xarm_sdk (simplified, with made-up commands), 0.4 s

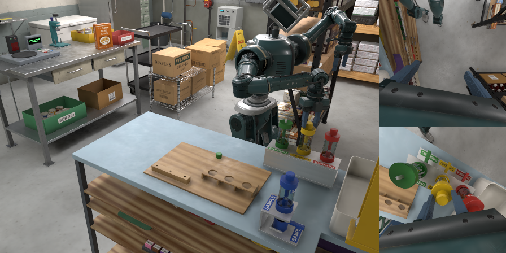R 447 -309 242, 1 0 -100, 58 81 1, 41. L 304 246 351, 0 0 -100, -1 100 0, 110. Base. Camera 963 -1516 861, -64 61 -47, 69 73 1
right.set_servo_cartesian([447.0, -308.8, 241.7, 179.7, 0.4, 144.4])
right.set_gripper_position(314)
left.set_servo_cartesian([303.9, 246.3, 350.7, -180.0, 0.2, -179.4])
left.set_gripper_position(850)
base.move(0.0, 0.0, 0.0)

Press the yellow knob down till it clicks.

right.set_servo_cartesian([445.8, -309.6, 255.0, 179.7, 0.7, 144.4])
right.set_gripper_position(313)
left.set_servo_cartesian([303.6, 246.4, 351.0, -180.0, 0.2, -179.4])
base.move(0.0, 0.1, 0.0)
